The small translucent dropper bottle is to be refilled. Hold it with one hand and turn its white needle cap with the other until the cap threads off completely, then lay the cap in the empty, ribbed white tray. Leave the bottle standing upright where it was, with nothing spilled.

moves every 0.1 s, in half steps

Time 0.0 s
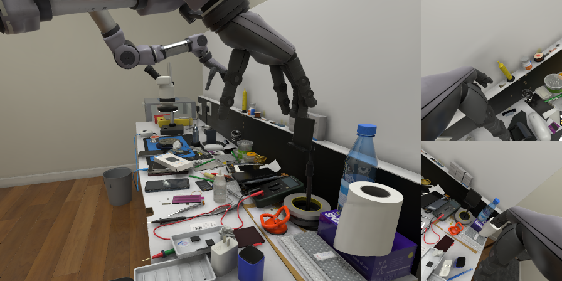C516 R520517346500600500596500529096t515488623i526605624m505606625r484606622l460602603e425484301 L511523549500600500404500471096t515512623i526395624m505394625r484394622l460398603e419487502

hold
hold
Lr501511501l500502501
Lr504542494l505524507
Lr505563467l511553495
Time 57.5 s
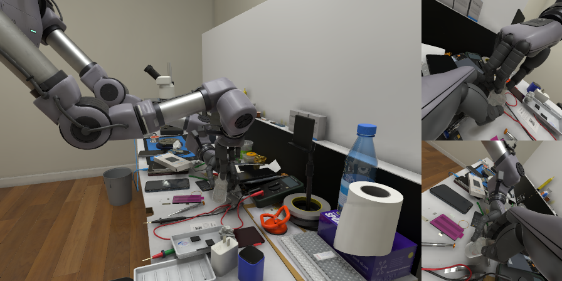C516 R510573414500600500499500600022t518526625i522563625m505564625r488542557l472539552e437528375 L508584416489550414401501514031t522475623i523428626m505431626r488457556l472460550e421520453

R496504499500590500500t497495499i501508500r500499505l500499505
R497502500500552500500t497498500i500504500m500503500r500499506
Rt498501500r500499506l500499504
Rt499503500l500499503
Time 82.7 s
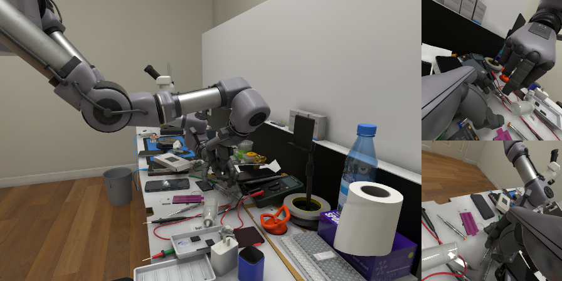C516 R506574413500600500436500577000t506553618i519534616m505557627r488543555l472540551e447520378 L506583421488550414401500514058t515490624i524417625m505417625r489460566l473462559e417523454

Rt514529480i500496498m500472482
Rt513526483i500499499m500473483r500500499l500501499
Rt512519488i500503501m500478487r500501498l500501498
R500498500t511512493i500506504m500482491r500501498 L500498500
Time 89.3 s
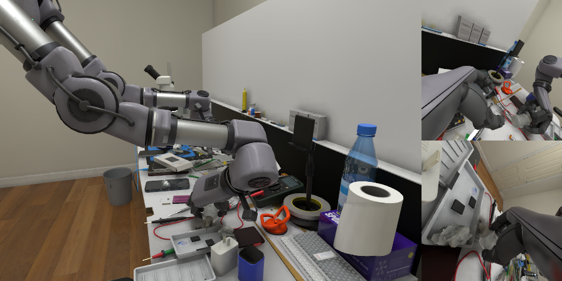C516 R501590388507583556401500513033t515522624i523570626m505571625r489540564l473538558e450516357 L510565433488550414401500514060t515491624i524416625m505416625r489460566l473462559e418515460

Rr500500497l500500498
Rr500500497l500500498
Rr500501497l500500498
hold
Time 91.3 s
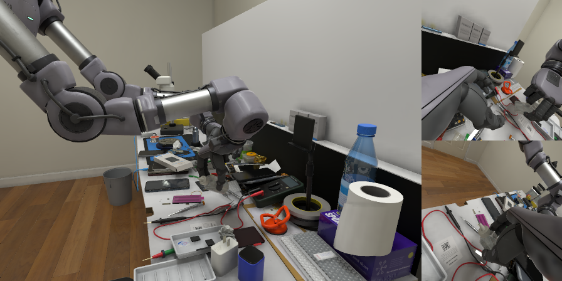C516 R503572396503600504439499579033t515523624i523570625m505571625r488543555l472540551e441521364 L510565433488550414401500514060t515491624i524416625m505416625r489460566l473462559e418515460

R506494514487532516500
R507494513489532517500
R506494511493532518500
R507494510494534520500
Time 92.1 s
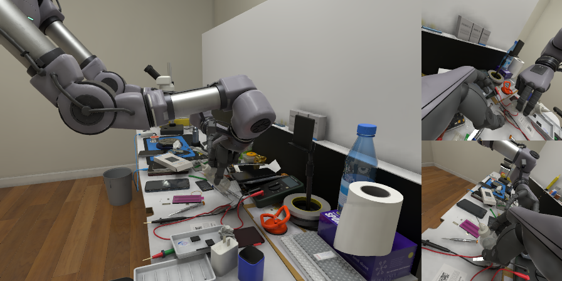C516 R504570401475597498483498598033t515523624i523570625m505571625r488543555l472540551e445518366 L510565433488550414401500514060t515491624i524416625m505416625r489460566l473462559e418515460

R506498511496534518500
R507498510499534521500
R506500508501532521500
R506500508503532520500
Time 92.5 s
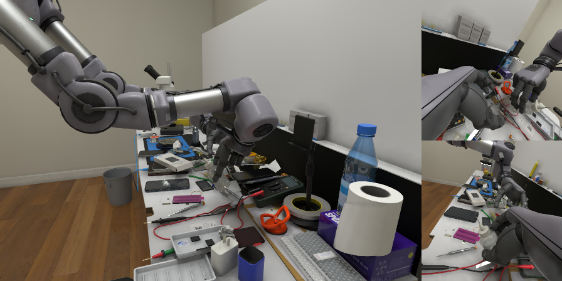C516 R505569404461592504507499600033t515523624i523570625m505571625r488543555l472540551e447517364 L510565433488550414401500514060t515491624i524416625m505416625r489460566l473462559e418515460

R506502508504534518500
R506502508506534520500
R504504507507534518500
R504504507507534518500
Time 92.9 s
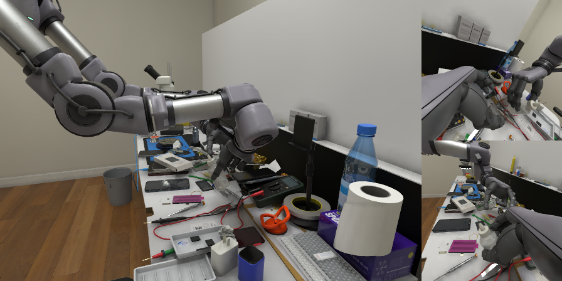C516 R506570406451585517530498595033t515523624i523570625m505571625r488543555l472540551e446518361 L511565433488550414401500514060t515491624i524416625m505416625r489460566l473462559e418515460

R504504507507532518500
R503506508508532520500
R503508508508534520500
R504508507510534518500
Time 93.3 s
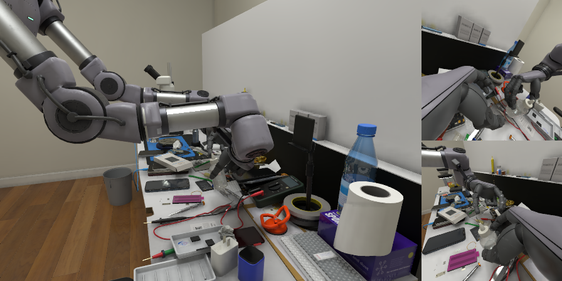C516 R506570408446577534552499585033t515523624i523570625m505571625r488543555l472540551e443521357 L511565433488550414401500514060t515491624i524416625m505416625r489460566l473462559e418515460

R503510506513532516500 L500500500
R504510507514534514500
R501512507514534514500
R500512508513534516500
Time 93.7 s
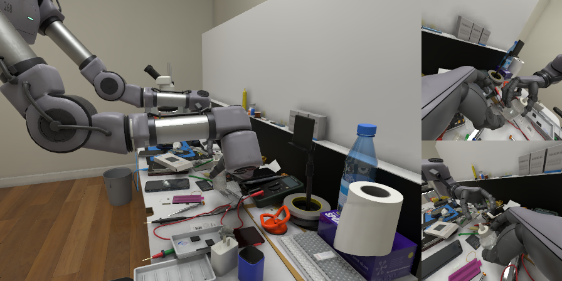C516 R507572411448567553571499571033t515523624i523570625m505571625r488543555l472540551e438524354 L511565433488550414401500514060t515491624i524416625m505416625r489460566l473462559e418515460

R500514506514534517500
R500514506516534516500
R500516503514530514500
R500524506508520509500
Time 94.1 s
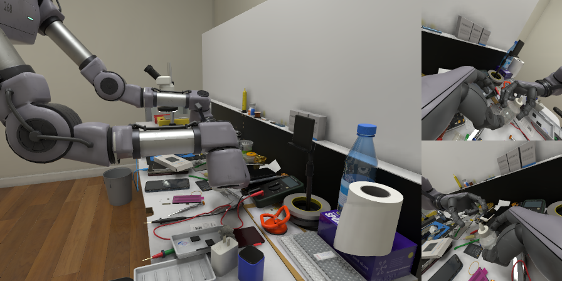C516 R507575412455555571585502552033t515523624i523570625m505571625r488543555l472540551e432527351 L510565433488550414401500514060t515491624i524416625m505416625r489460566l473462559e418515460

R500530506503510503500
R501528504
R501522501
R500512500500500500500
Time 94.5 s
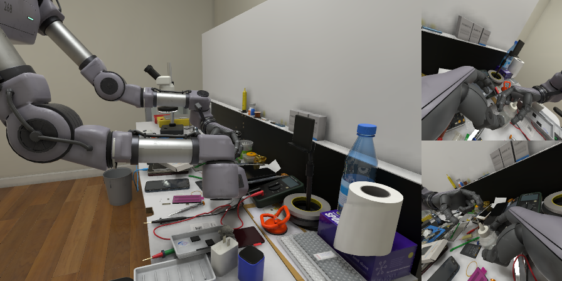C516 R507580413458553573587502549033t515523624i523570625m505571625r488543555l472540551e432527352 L511565434488550414401500514060t515491624i524416625m505416625r489460566l473462559e418515460

R500504500
hold
hold
R500502500
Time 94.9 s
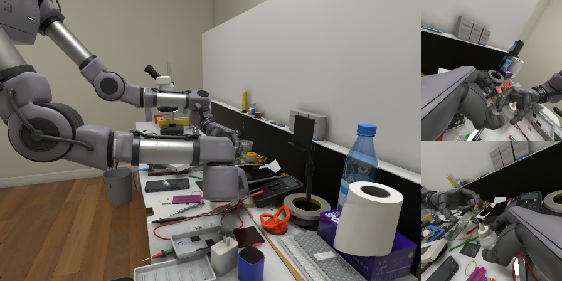C516 R507581413458553573587502549033t515523624i523570625m505571625r488543555l472540551e432527352 L511565433488550414401500514060t515491624i524416625m505416625r489460566l473462559e418515460

R500506500
R500508500
R500508500
R500510500
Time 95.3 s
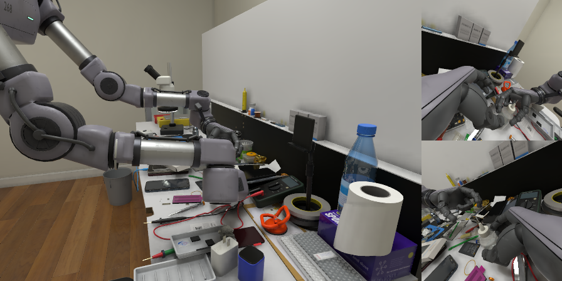C516 R507582413458553573587503549033t515523624i523570625m505571625r488543555l472540551e433526352 L511565433488550414401500514060t515491624i524416625m505416625r489460566l473462559e418515460

R500510500
R500510500
R500508500
R500506500
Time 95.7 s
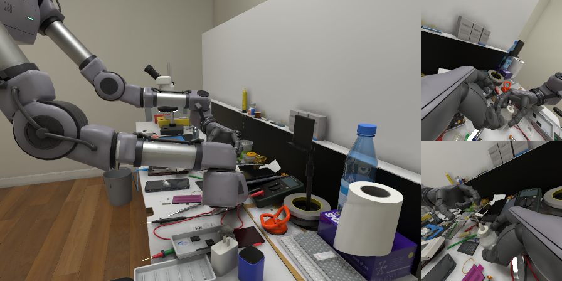C516 R507584413458553573587503549033t515523624i523570625m505571625r488543555l472540551e434526353 L511565433488550414401500514060t515491624i524416625m505416625r489460566l473462559e418515460

R500506500
R500506500
R500500500
hold
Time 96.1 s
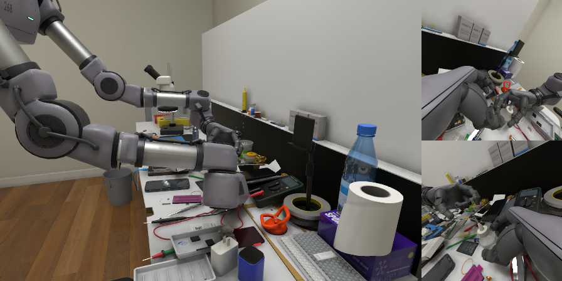C516 R508584413458553573587502549033t515522624i523570625m505571625r488543555l472540551e435525353 L511565433488550414401500514060t515491624i524416625m505416625r489460566l473462559e418515460

hold
hold
hold
hold
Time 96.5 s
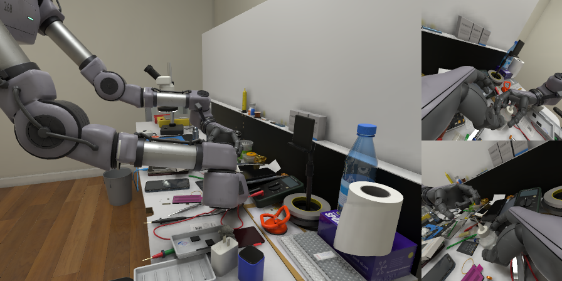C516 R508584413458553573587502549033t515522624i523570625m505571625r488543555l472540551e435526353 L511565433488550414401500514060t515491624i524416625m505416625r489460566l473462559e418515460

Rt502519495i499489497m500490497l500501500
Rt501509498i500495499m500495499
Rt500499500i500501500m500500501l500499500
Rm500501500l500499500
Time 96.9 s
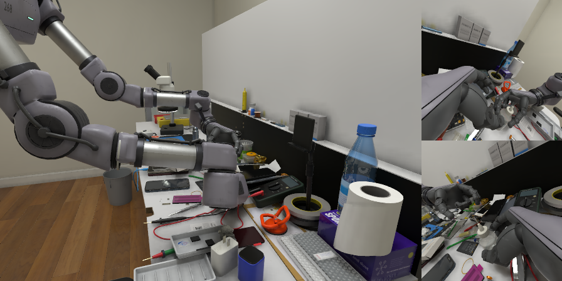C516 R508584413458553573587502549035t515521624i523570625m505572625r488543555l472540551e435526353 L511565433488550414401500514060t515491624i524416625m505416625r489460566l473462559e418515460

Ri500501500
Rt501500500i500501500m500501499
Rt500499500i500502500m500502500
Rt500495500i501506500m500506500r500499502l500500501
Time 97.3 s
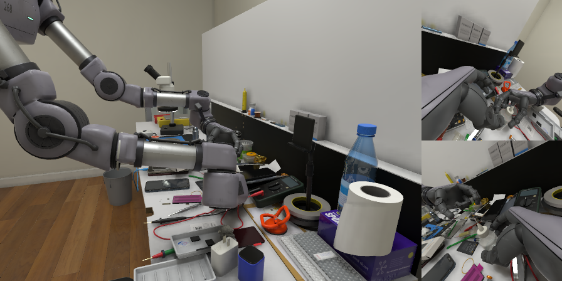C516 R507585413458553573587503549038t515520624i523572625m505574625r488543555l472539551e435526353 L511565433488550414401500514060t515491624i524416625m505416625r489460566l473462559e418515460

Rt500491500i501509500m500509500r500499505l500499504
Ri501508500r500498507l500499504
Rt500496500r500498506l500499505
Rr500499505l500499504
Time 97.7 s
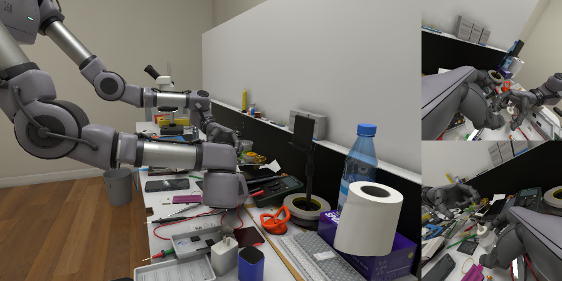C516 R507585413458553573587503549055t515511624i524582625m505582625r489540562l473538556e435526353 L511565433488550414401500514060t515491624i524416625m505416625r489460566l473462559e418515460

R501498499l500499504
R510484482r500500502
R523464460
R528452452494494497500r500500501
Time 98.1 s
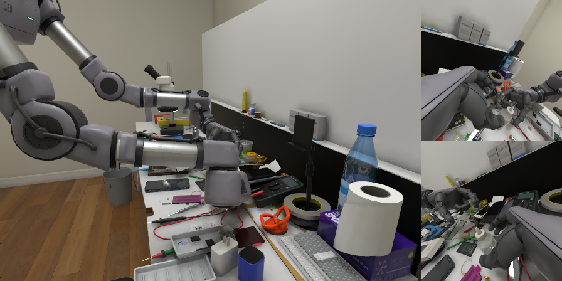C516 R509581410458553573587503549056t515511624i524582625m505582625r489540565l473537559e435525350 L510565434488550414401500514060t515491624i524416625m505416625r489460566l473462559e418515460

R523452463487484490500
R516454482484476484500
R509458492482474482500
R509456492480472480500
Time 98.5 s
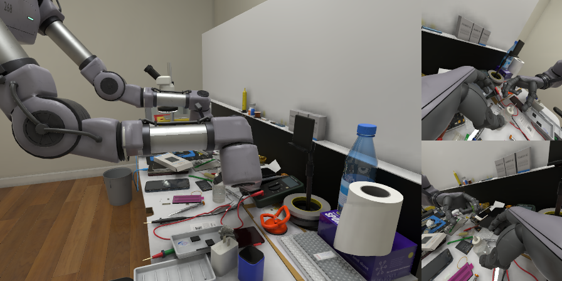C516 R513572404454565561580500560056t515511624i524582625m505582625r489540566l473537560e438524348 L511565434488550414401500514060t515491624i524416625m505416625r489460566l473462559e418515460

R507456493480472480500
R507458496482472482500
R503462500480472483500
R499466507480472480500
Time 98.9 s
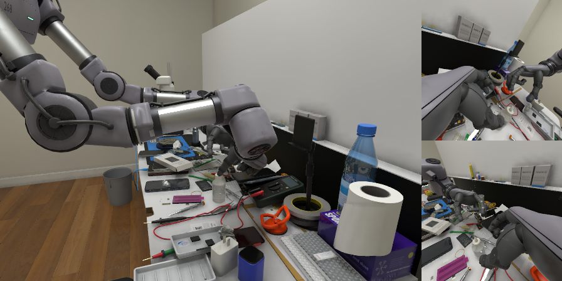C516 R514564402454578542566500575056t515511624i524582625m505582625r489540566l473537560e442522351 L511565433488550414401500514060t515491624i524416625m505416625r489460566l473462559e418515460

R496470513485474476500
R490476516487474476500
R487478518489474475500
R487480521489474475500
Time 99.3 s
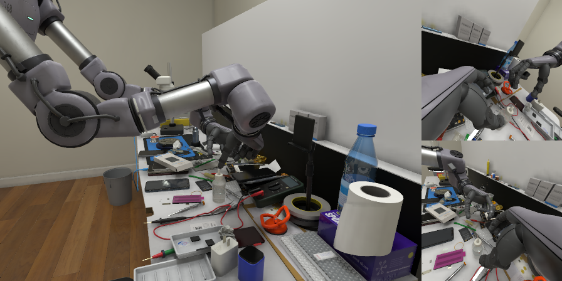C516 R513559404463589525551497586056t515511624i524582625m505582625r489540566l473537560e441522357 L511565433488550414401500514060t515491624i524416625m505416625r489460566l473462559e418515460

R486482523489474472500
R484484524489474472500
R483484525487474473500
R486482525489474475500
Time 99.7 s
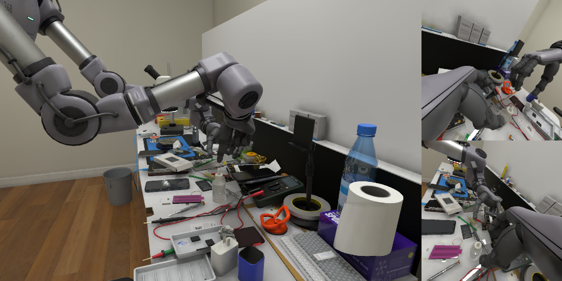C516 R510556409478597512534496594056t515511624i524582625m505582625r489540566l473537560e437523366 L510565433488550414401500514060t515491624i524416625m505416625r489460566l473462559e418515460

R486482525489476475500
R484484524487476473500
R483484523489476475500
R487488516492482480500
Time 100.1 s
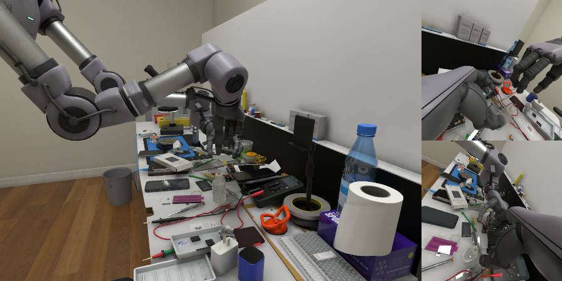C516 R508552413496600502516499599056t515511624i524582625m505582625r489540566l473537560e432523375 L510565433488550414401500514060t515491624i524416625m505416625r489460566l473462559e418515460

hold
R500500500499498499500
hold
hold
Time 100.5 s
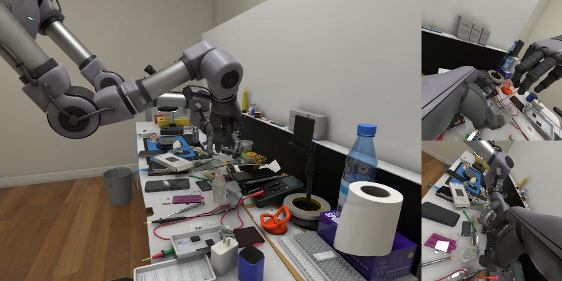C516 R507552414500600500513500599056t515511624i524582625m505582625r489540566l473537560e431523377 L511565433488550414401500514060t515491624i524416625m505416625r489460566l473462559e418515460

R499506501e500506500 L500506500e500506500
R499520501e500520500 L500520500e500520500
R500534500e500534500 L500534500e500536500
R500538500e501538499 L500538500e500540500
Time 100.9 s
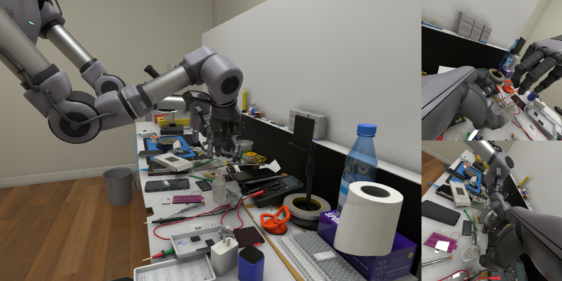C516 R507556414500600500513500599056t515511624i524582625m505582625r489540566l473537560e431526377 L511569433488550414401500514060t515491624i524416625m505416625r489460566l473462559e419519460

R500528500e501530499 L500528500e499530499
hold
hold
hold
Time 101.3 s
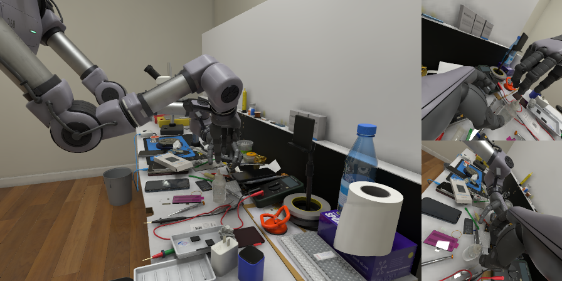C516 R507559414500600500513500599056t515511624i524582625m505582625r489540566l473537560e431530377 L511572433488550414401500514060t515491624i524416625m505416625r489460566l473462559e418523460

hold
L494514472t500499500i500501500m500501500
L489528443t500496500i500504500m500504500
L485536431t501488499i500506500m500506499r500500499l500500499
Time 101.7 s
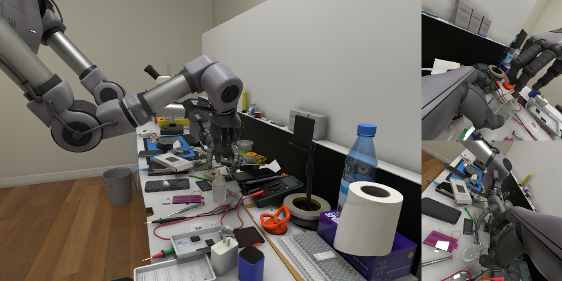C516 R507559414500600500513500599056t515511624i524582625m505582625r489540566l473537560e431530377 L510575428488550414401500514057t515490624i524417625m505417625r489460566l473462559e418523457

L489534441t500499500i500501500m500501500r500499500l500500501
L492530455t500495500i500503500m500503500r500499500l500500501
L496524465t500503500i500499500m500499500r500500501
L497518475t500502500
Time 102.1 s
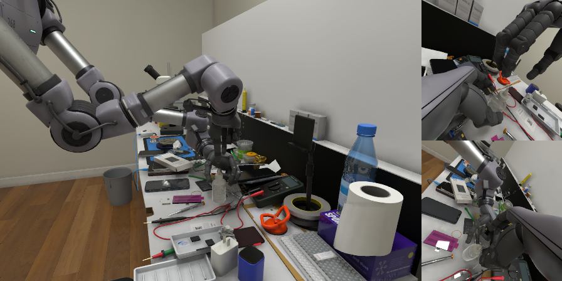C516 R507559414500600500513500599056t515511624i524582625m505582625r489540566l473537560e431530377 L508581418488550414401500514048t515484624i523421625m505421625r489459566l473462560e418523452

L497512480i500499500m500499500
L499506490
hold
hold
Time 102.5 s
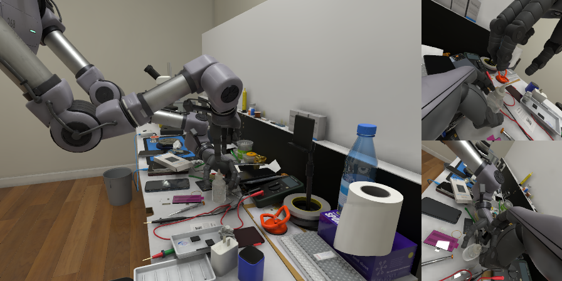C516 R507559414500600500513500599056t515511624i524582625m505582625r489540566l473537560e431530377 L507583415488550414401500514052t515486624i524420625m505420625r489460567l473462560e418522451

hold
Lt500496500i500503500m500503500
L499502499t500495500i500505500m500505500
Lt500495500
Lt500496500i500505500m500504500
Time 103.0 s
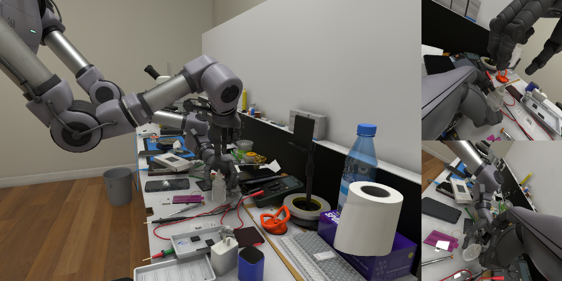C516 R507559414500600500513500599056t515511624i524582625m505582625r489540566l473537560e431530377 L507583415488550414401500514043t515482624i523424625m505424625r489460567l473462560e418523451

Lt500496500i500505500m500504500
Lt500496500i500505500m500504500
Lt500496500i500505500m500504500
Lt500499500i500501500m500500501
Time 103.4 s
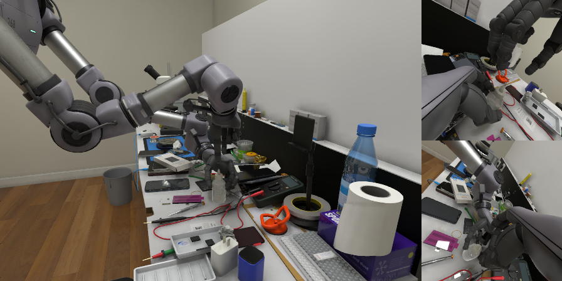C516 R507559414500600500513500599056t515511624i524582625m505582625r489540566l473537560e431530377 L507583415488550414401500514037t515480625i523429625m505428625r489460567l473462560e418523451

Lt501481496i499508498m500508498r500500498l500500498
Lt504463487i499517495m500516494r500500497
L497504500t506453478i498524492m500523490r500500497l500500497
L496510501r500500497
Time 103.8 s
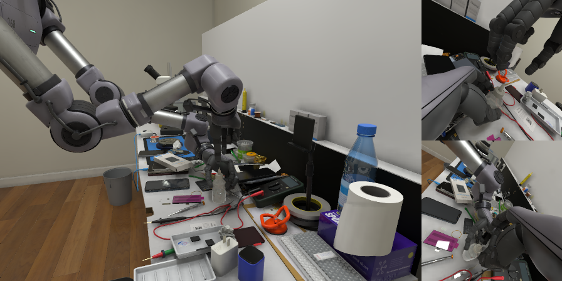C516 R507559414500600500513500599056t515511624i524582625m505582625r489540566l473537560e431530377 L507583415488550414401500514033t515477624i523429625m505429625r489460564l473462558e418523451

L493514501t506454478i498526491m500525490r500500497l500500498
L492516503r500500497l500500498
L492518503r500500497l500500498
hold
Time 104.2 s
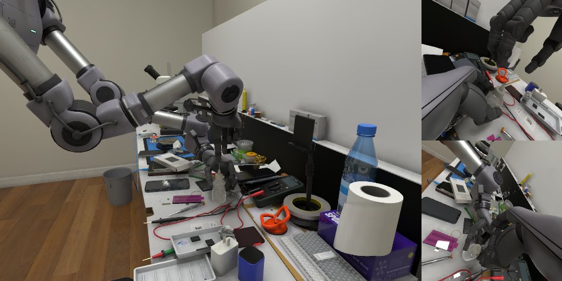C516 R508559414500600500513500599056t515511624i524582625m505582625r489540566l473537560e431530377 L507584415489549414401501514032t517476624i523430625m505429625r489460560l473462555e419522451

Lt504453477m500524490r500499497l500499498
hold
R497504500t500502500i500498500m500498500
R496524501500502500500t500505500i500495500m500495500 Lr500499499l500499498
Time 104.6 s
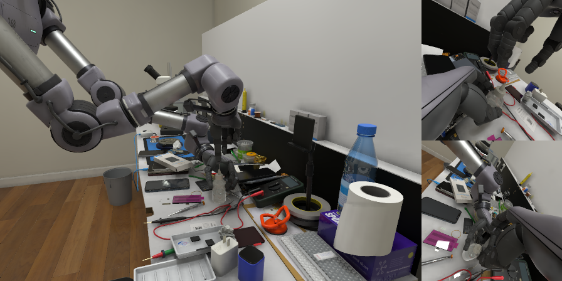C516 R508559414500600500513500599056t515511624i524582625m505582625r489540566l473537560e431530377 L507584415489549414401502514032t517476624i523430625m505430625r488459557l473461553e419522452

R494548503500506500500t500509500i499492500m500492500
R494556503500510500500t500511500i499490500m500490500
R496548501501512499500t500504500i500495500m500495500 Lm500523490r500499499l500499499
R496538501501514499500t500503500i500496500m500496500
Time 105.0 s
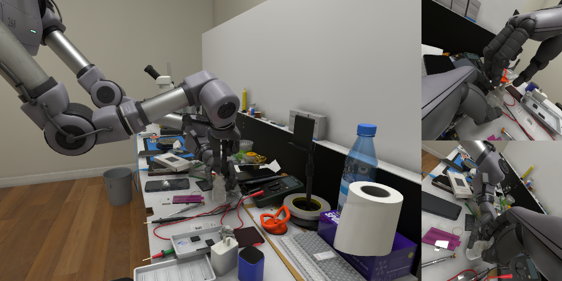C516 R507568414499600500517500598036t515521624i523572626m505573625r489540566l473537560e428532376 L507584415489549414401502514032t517476624i523430625m505430625r488458557l472461552e419522452

R496532501500514500500m500499500
R496524501500512500500t500509498i500495499m500496499r500500498l500500499
R497518500500510500500t500502500i500499500m500499500r500499500l500501500
R497510500t500505499i500497499m500497499r500500499
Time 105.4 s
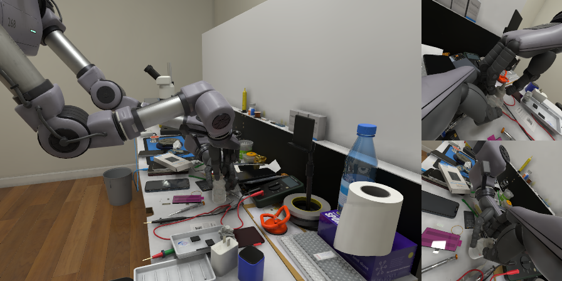C516 R507574414500600500527500596027t515527624i522568625m505569625r489540565l473538559e425533376 L507584415489549414401502514032t517476624i523430625m505430624r488457556l472460551e419522452

Rt500497501i500502501m500501501r500500501l500500501
Ri500502500
hold
hold
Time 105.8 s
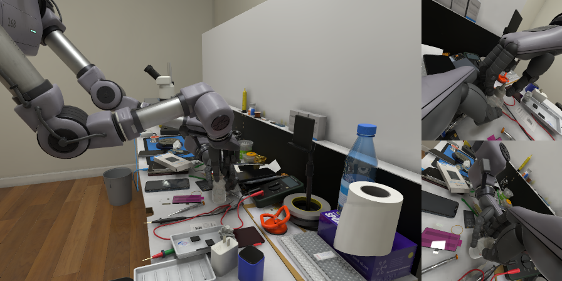C516 R507575414500600500528500596031t515524624i523570625m505570625r489540566l473538560e425533376 L507584415489549414401502514032t517476624i523430625m505430624r488457556l472460551e419522452

hold
R496502501
R493502501
hold
hold
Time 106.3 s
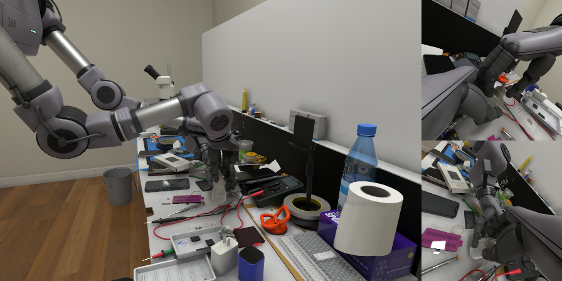C516 R507575415500600500528500596031t515524625i523570625m505570626r489540566l473538560e424533376 L507584415489549414401502514032t517476624i523430625m505430624r488457556l472460551e419522452

hold
Rt500502500i500499500m500498500
Rt500506500i500496500m500495500
Rm500494500
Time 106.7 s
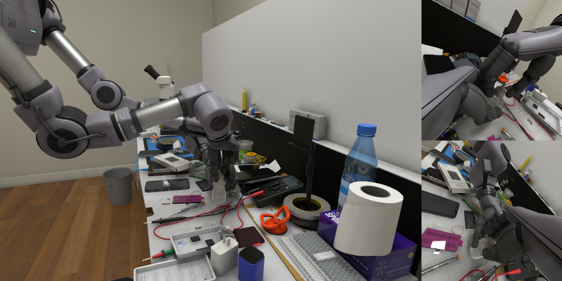C516 R507575415500600500528500596029t515525625i523570625m505569626r489540566l473538560e424533376 L507584415489549414401502514032t517476624i523430625m505430624r488457556l472460551e419522452

Rt500505500i500496500m500494500
Rt500499500i500496500m500494500
R499500501t500499500i500496501m500494500
Ri500496500m500499499
